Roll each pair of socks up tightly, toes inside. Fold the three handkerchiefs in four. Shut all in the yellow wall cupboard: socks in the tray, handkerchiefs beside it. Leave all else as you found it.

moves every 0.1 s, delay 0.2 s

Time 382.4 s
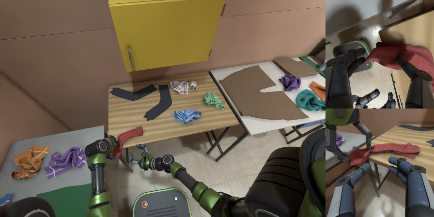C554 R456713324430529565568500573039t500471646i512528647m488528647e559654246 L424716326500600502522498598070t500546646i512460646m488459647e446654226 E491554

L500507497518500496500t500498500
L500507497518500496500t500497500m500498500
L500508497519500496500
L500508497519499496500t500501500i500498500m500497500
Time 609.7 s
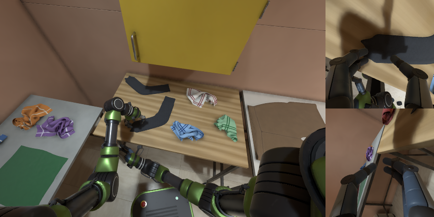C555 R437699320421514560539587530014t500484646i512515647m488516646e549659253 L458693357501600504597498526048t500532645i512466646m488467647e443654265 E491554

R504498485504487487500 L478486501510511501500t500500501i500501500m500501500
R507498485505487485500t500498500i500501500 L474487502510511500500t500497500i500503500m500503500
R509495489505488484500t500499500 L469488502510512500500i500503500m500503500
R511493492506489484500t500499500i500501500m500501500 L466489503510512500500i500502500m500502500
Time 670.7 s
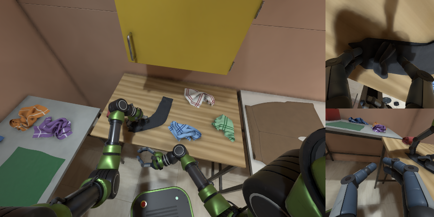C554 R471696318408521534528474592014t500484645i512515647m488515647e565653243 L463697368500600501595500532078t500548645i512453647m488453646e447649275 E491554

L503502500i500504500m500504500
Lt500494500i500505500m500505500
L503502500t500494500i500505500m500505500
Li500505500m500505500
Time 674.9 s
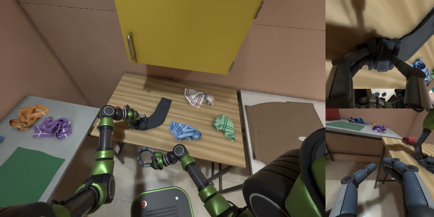C554 R471696318408521534528474592014t500484645i512515647m488515647e565653243 L468694369539591513586459529041t500529645i512471646m488471647e443651271 E491554

L497500498502500494500t500496501i500504501m500504501
L497501498502500495500i500504500m500504500
L498501498502500495500t500495500i500504500m500505500
L499501499501500496500i500505500m500505500
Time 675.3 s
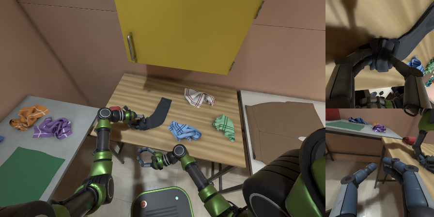C555 R466696310409521535529474592014t500484645i512515647m488515647e559653234 L462694361546587515583451527030t500524646i512476647m488476647e437650262 E491554

L500501499501500497500t500495500m500505500
L500500499501500498500i500504500m500504500
L500501499501500498500t500495500i500505500m500505500
L500501499501500498500t500497500
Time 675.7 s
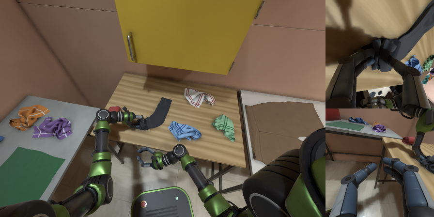C554 R471696318408521534528474592014t500484645i512515647m488515647e565653243 L466695368550585517580447528020t500518646i512481646m488482647e442651270 E491554

L500501499501500498500t500496500i500505500m500505500
L500500499501500498500t500499500i500501500m500501500
L500500499t500495498i500503499m500503499
L500500499500500499500t500498500i500502500m500502500
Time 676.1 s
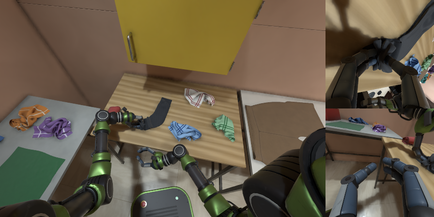C554 R471696318408521534528474592014t500484645i512515647m488515647e565653243 L466695368552584518579445527011t500514646i512486647m488487647e442651269 E491554

Lt500497499i500502499m500502499
Lt500494498i500504499m500505499
Lt500496500i500504500m500505500
hold
Lt500502500i500504500m500505500
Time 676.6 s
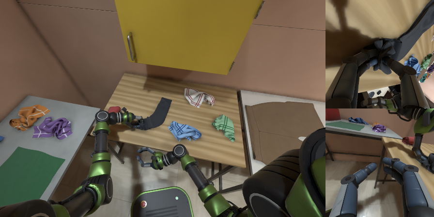C554 R471696318408521534528474592014t500484645i512515647m488515647e565653243 L466695368553583518578444527005t500510645i512488646m488489646e441651269 E491554

Lt500501500i500505500m500506500
Li500506500m500507500
Li500506500m500507499
Li500507499m500507498
Lt500498499i500508499m500506498
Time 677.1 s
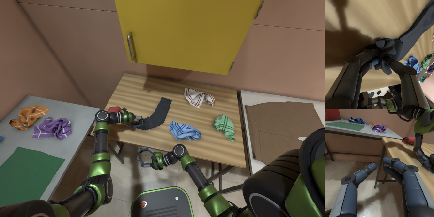C554 R471696318408521534528474592014t500484645i512515647m488515647e565653243 L466695368553583518579444527004t500514646i512492648m488493648e441651269 E491554

Lt500494498i500504498
Lt500489496i500506496m500508496
Lt500485494i500509495m500511495
Lt500485494i500510495m500512495
hold
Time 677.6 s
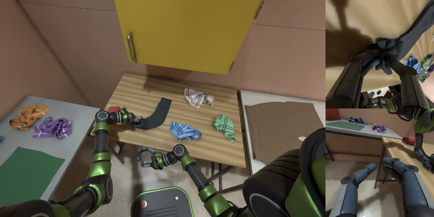C554 R471696318408521534528474592014t500484645i512515647m488515647e565653243 L466695368553583518579444527003t500514646i512494647m488495648e441651269 E491554

hold
L500497499499500502500
L499493499499500505500
L498490499498500508500
L497489498497500510500
L494491497497500510500
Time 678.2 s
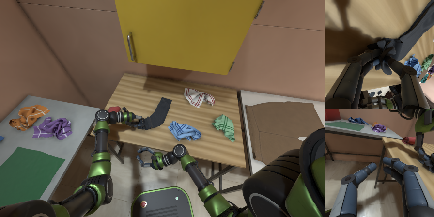C555 R466696310409521535529474592014t500484645i512515647m488515647e559653234 L461694360551585516580447527002t500514646i512494647m488495648e436650262 E491554

L492493496497500510500
L489495496497500510500
L487495495497500510500
L487496495496500510500
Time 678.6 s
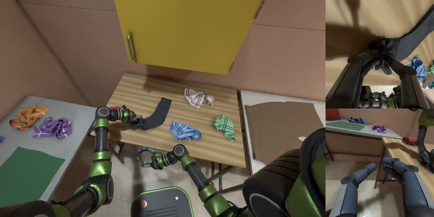C555 R466696310409521535529474592014t500484645i512515647m488515647e559653234 L459691360541590514586457528002t500514646i512494647m488495648e436650262 E491554

L488497495496500511500m500512494
L489498496496500512500
L490498496496500512500
L493498497497500509500
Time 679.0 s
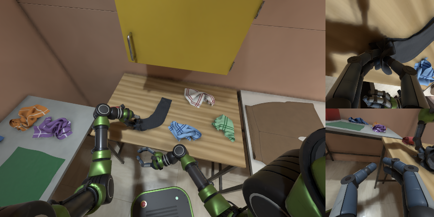C554 R471696318408521534528474592014t500484645i512515647m488515647e565653243 L459691366529595510590469531002t500513646i512494647m488495648e442651270 E491554

hold
hold
hold
hold
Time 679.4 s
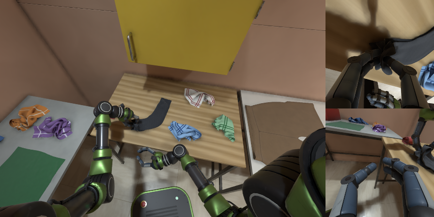C555 R466696310409521535529474592014t500484645i512515647m488515647e559653234 L452690357520598507593478531002t500513646i512494647m488495648e437650263 E491554

hold
L501499499499500505500
L503498500497500509500
L505497501496500513500
L506497501495500515500
L506498501495500516500
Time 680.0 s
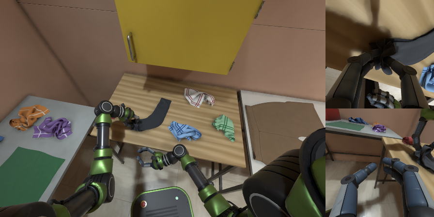C554 R471696318408521534528474592014t500484645i512515647m488515647e565653243 L457691365516599506593483532002t500513646i512494647m488495648e443650271 E491554

L507498501494500517500
L507498501494500518500
L508498501494500519500
L508499502494500519500
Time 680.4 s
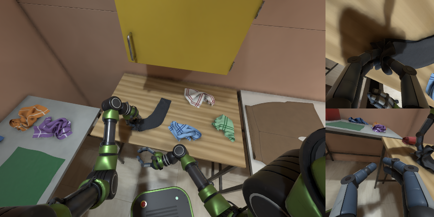C555 R466696310409521535529474592014t500484645i512515647m488515647e559653234 L454690358499600500595501531002t500513646i512494647m488495648e440649267 E491554

L508500502494500519500
L508500502493500520500
L508500502494500520500
L509500502494500520500
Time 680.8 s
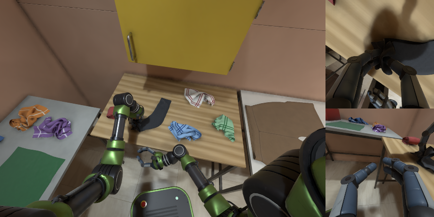C555 R466696310409521535529474592014t500484645i512515647m488515647e559653234 L456690358477597492592524530002t500513646i512494647m488495648e445647272 E491554

L509501502494500520500
L509501502494500520500
L509502502494500519500
L509503501494501518500
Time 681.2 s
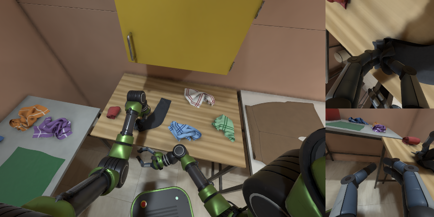C555 R466696310409521535529474592014t500484645i512515647m488515647e559653234 L458690359456589485584546528001t500512646i512494648m488495648e450643278 E491554

L508503502494501518500t500488495
L507503501494500517500
L507504501495500517500
L507504501496500515500
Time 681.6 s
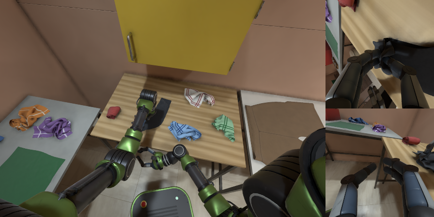C555 R466696310409521535529474592014t500484645i512515647m488515647e559653234 L460691360438576480572565523001t500512645i512493648m488494648e457639284 E491554

L506504501496500513500
L504502501497500509500
hold
hold
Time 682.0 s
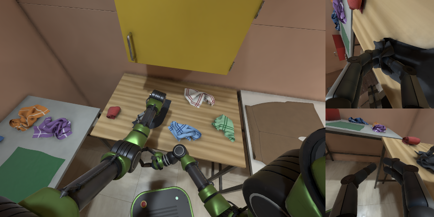C555 R466696310409521535529474592014t500484645i512515647m488515647e559653234 L462692360425562475559579519001t500512645i512493648m488494648e463633290 E491554

hold
hold
hold
hold
L500500499
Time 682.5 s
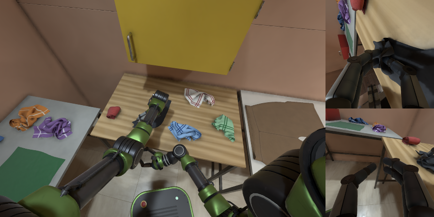C555 R466696310409521535529474592014t500484645i512515647m488515647e559653234 L462692361423558474555581518001t500512645i512493648m488494648e464631292 E491554

hold
L499500499
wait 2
L500499500503500494500
L500498500505500487500m500512494
L500497499506500482500t500491497i500507497m500508496
L500496499506500480500t500496499i500501498m500501497
L500497499507500480500t500499500i500497499m500496498
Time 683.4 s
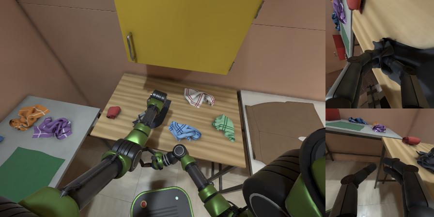C555 R466696310409521535529474592014t500484645i512515647m488515647e559653234 L463693361428565476562576521001t500512645i512493648m488494648e463633290 E491554

L500497500507500480500t500501500i500496499m500495498
L500497499507500480500t500503500i500494499m500494499
L500497499506500481500t500504500i500494499m500494499
L501497499506500482500t500504500m500496500
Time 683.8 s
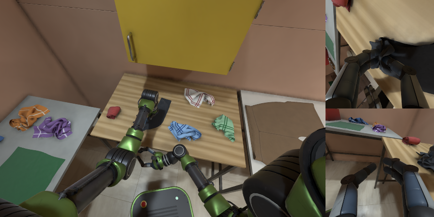C555 R466696310409521535529474592014t500484645i512515647m488515647e559653234 L463692361445582482577558525006t500512645i512489647m488489646e457639284 E491554

L502497500505500484500t500504500i500496500m500496500
L503498500505500485500
L504498501505500486500t500504500i500497500m500496500
L504499501505500486500
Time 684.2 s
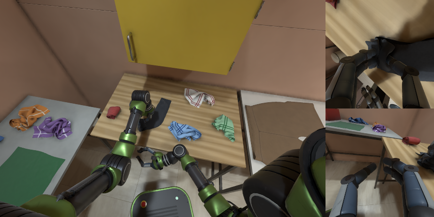C555 R466696310409521535529474592014t500484645i512515647m488515647e559653234 L464691361463592488587539529016t500517645i512484646m488484646e452642279 E491554

L503498501505500486500i500498500
L503499500505500484500
L502499500506500483500t500503500i500497500m500497500
L502499500506500482500
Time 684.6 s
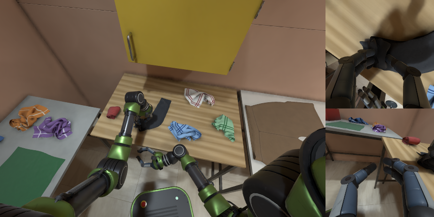C555 R466696310409521535529474592014t500484645i512515647m488515647e559653234 L466691362478597493593523530022t500520645i512481646m488481646e449644276 E491554

L502500499506500481500t500502500
L502500500506500481500
L502501499506500482500
L501500500505500487500
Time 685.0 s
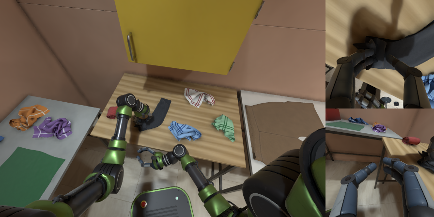C555 R466696310409521535529474592014t500484645i512515647m488515647e559653234 L467691363498600500595502531027t500523645i512479646m488478646e445647272 E491554

hold
hold
hold
hold
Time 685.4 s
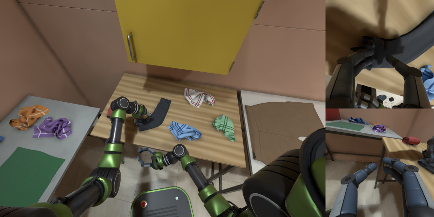C554 R471696318408521534528474592014t500484645i512515647m488515647e565653243 L473692371512599505594487532028t500523645i512478646m488478646e448649277 E491554

hold
L500502499
L500505499
L500507499
L501508499
L501507499
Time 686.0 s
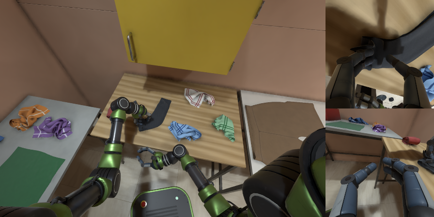C555 R466696310409521535529474592014t500484645i512515647m488515647e559653234 L468692363513599505594487531028t500523645i512479646m488478646e442648269 E491554

L501506499m500500501
Li500499501m500500501
L500503499
hold
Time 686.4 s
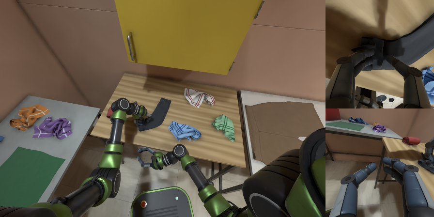C554 R471696318408521534528474592014t500484645i512515647m488515647e565653243 L473694371512599505594487532027t500523645i512479646m488478646e448649277 E491554

hold
L501502499
Li500498502m500499502
hold
Li500498501
Li500498501
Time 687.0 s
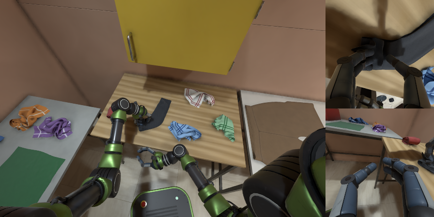C554 R471696318408521534528474592014t500484645i512515647m488515647e565653243 L473694371512599505594487532027t500523645i512479647m488479647e448649277 E491554

hold
L499500499501500497500t500498500i500502500m500503500
L497500498502500491500t500495499i500505499m500506499
L495500497504500485500t500499500i500501500m500502500
L494500496505500482500t500496499i500503499m500504499
L493498496506500481500t500498500i500502500m500502500
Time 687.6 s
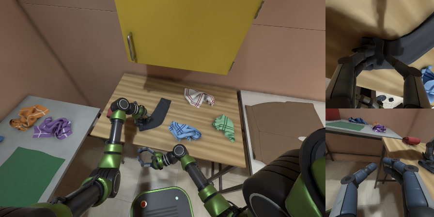C554 R471696318408521534528474592014t500484645i512515647m488515647e565653243 L473694371515599506594484531023t500521645i512481646m488481647e448649276 E491554

L493498496506500481500i500501500
L495497497503500488500t500495499i500503500m500504499
L498498498499500500500t500499500i500499501m500501500
L501498499495500512500t500496499i500502500m500503499
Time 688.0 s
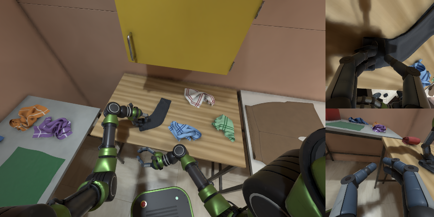C554 R471696318408521534528474592014t500484645i512515647m488515647e565653243 L471693370534593511588464530017t500518645i512484646m488484646e445650272 E491554

L502498499493500520500t500501500i500499500m500500501
L503497500493500523500t500497499i500502499m500502499
L502497500493500524500t500501501i500499501m500499501
L502497500493500524500t500497499i500502500m500502499
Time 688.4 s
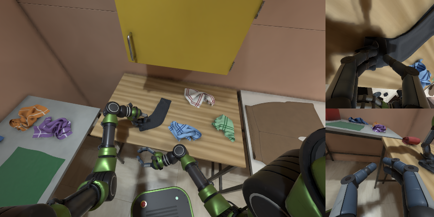C554 R471696318408521534528474592014t500484645i512515647m488515647e565653243 L471693370528596508591471531011t500515644i512486646m488487646e445650273 E491554

L502498500492500524500t500494498i500505499m500504499
L502498500492500524500t500500501i500500501m500500501
L502498500492500523500t500500501i500500501m500501500
L502498500493500523500t500504502i500497501m500497501
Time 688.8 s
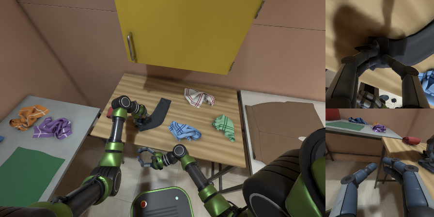C555 R466696310409521535529474592014t500484645i512515647m488515647e559653234 L466692362501600500595499531008t500513644i512488645m488488645e443647271 E491554

L502498500493500522500t500502501
L502499499493500521500t500503501i500498501m500497501
L502498500494500520500i500498500
L501498499494500520500
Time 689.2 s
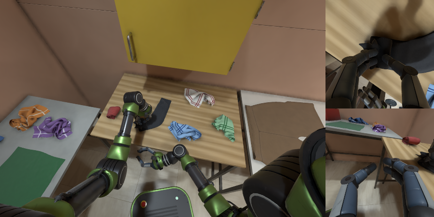C555 R466696310409521535529474592014t500484645i512515647m488515647e559653234 L466692362475596491592526530010t500514645i512487646m488487646e449644277 E491554

L501498500494500520500m500499500
L501498500494500520500t500503500i500497500m500496500
L502499500493501520500
L501499499495501516500
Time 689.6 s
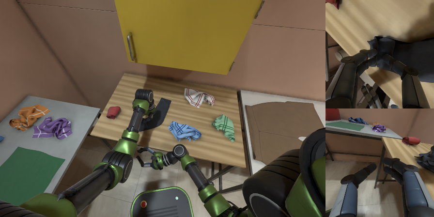C555 R466696310409521535529474592014t500484645i512515647m488515647e559653234 L465691362454587484583549527013t500516646i512485646m488486647e454640282 E491554

L501499499497500510500m500499500
hold
hold
hold
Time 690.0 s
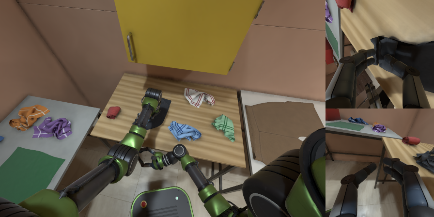C555 R466696310409521535529474592014t500484645i512515647m488515647e559653234 L465691362438576479572565523019t500519646i512483646m488482647e459636287 E491554

hold
L500497499502500494500
L501496499504501489500
L500494499506500484500
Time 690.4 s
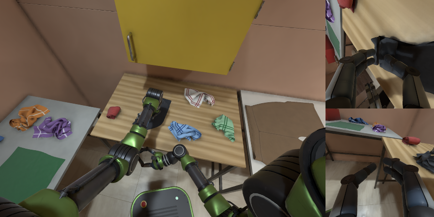C555 R466696310409521535529474592014t500484645i512515647m488515647e559653234 L466691362437575479571566523019t500519646i512482646m488482647e460636288 E491554

L501494499506500482500
L500494499506500482500
L501495500506500482500t500503500i500497500m500497500
L502497500505500485500
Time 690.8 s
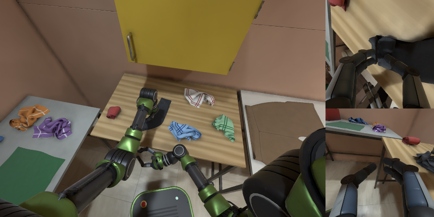C555 R466696310409521535529474592014t500484645i512515647m488515647e559653234 L466689362451586484582551527019t500519646i512482646m488482647e456639284 E491554

L503500501504500488500
L504502500503500491500
L504504501503500492500t500503500i500497500m500497500
L504504500503500493500t500503500i500497500
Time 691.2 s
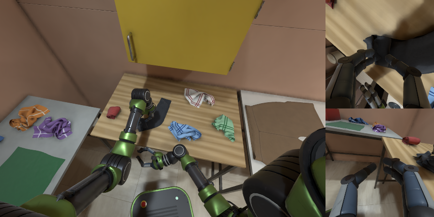C555 R466696310409521535529474592014t500484645i512515647m488515647e559653234 L467689362466594489589535529025t500521646i512480646m488480647e452642280 E491554

L503504500502500493500
L502505500502500494500
L501506500502500494500
L500507499502500495500
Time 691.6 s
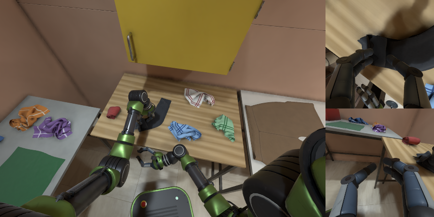C555 R466696310409521535529474592014t500484645i512515647m488515647e559653234 L469691363474596492592527530030t500524646i512477647m488477647e450643278 E491554

L500507499501500496500
L500508499501500496500
L500507499501500496500t500503500i500497500m500497500
L498505498501500496500
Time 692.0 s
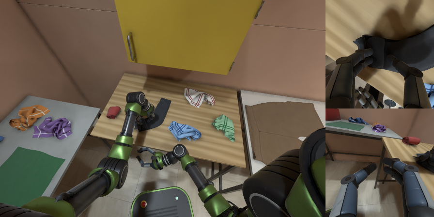C555 R466696310409521535529474592014t500484645i512515647m488515647e559653234 L469693363480598493593522530031t500524646i512477647m488477647e449644277 E491554

L497503498501500497500t500503500i500496500m500496500
L496501498501500497500t500505500i500496500m500496500
L496500498501500498500t500505500
L496500498501500498500t500508500i500495500m500495500
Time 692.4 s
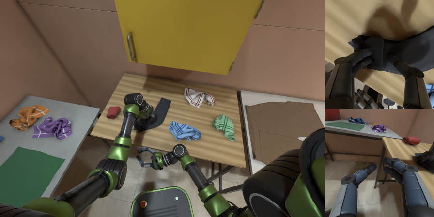C555 R466696310409521535529474592014t500484645i512515647m488515647e559653234 L469695363484598494594517530036t500527646i512474647m488474647e448645276 E491554

L496500498501500498500t500507500
L495500498501500498500t500509500i500495500m500495500
L495500497501500498500t500508500i500496500m500496500
L495500497501500498500t500509500i500495500m500495500
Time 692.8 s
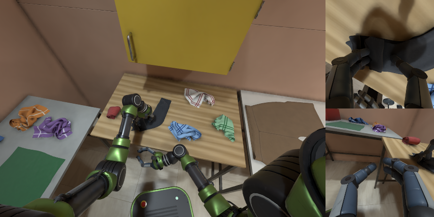C555 R466696310409521535529474592014t500484645i512515647m488515647e559653234 L468695363486599495594515530047t500533645i512469647m488469647e447645275 E491554

L496500497501500498500t500508500i500495500m500495500
L496500498501500498500t500509500i500494500m500494500
L496501498501500498500t500508500i500494500m500495500
L496501498500500498500t500508499i500495500m500495500
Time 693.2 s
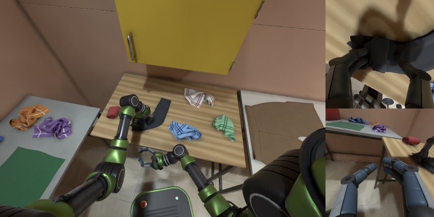C555 R466696310409521535529474592014t500484645i512515647m488515647e559653234 L466695362489599496594512531061t500542645i512464647m488464647e446646273 E491554

L496500498500500498500t500508499i500494500m500494500
L496500498500500498500
L496500498t500506500i500494500m500494500
L496500498501500499500t500503500i500496500
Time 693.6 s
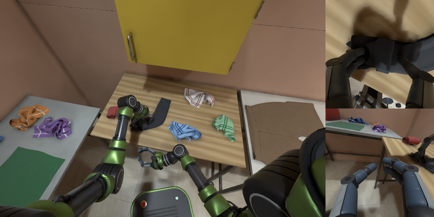C554 R471696318408521534528474592014t500484645i512515647m488515647e565653243 L470695369491600497594509532076t500551644i512457647m488457647e451647280 E491554

L496500498501500499500t500504501i500495500m500495500
L496500498501500498500t500502501
L496500498t500503501i500495500m500495500
L496500498t500502500
